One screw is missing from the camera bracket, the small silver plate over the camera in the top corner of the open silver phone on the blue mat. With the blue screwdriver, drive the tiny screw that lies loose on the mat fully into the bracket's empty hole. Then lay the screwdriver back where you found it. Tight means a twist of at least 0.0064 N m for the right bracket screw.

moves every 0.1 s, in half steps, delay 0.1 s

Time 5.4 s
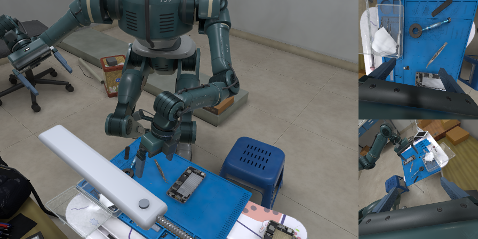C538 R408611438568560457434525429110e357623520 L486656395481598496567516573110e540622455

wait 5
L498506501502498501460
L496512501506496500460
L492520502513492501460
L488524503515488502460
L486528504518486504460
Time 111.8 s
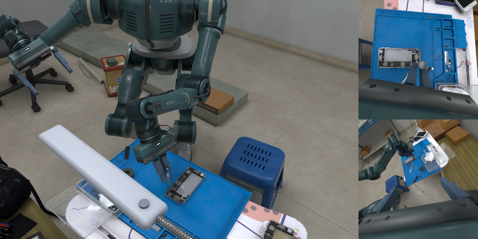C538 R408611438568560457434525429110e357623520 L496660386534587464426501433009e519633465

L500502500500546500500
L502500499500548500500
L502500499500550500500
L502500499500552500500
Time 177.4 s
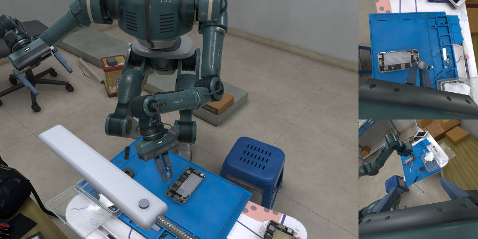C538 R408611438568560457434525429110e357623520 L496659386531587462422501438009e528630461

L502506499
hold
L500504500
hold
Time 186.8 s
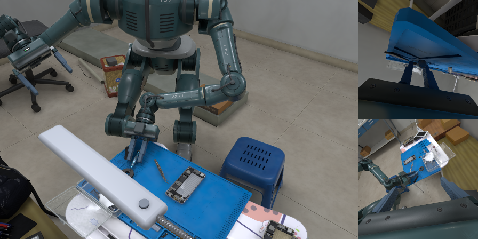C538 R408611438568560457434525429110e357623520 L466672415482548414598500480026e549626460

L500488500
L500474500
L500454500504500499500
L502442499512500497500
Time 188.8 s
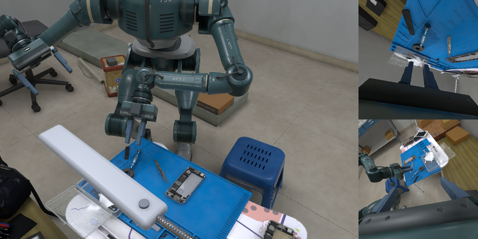C538 R408611438568560457434525429110e357623520 L467653416485565425598500480026e550615453

done
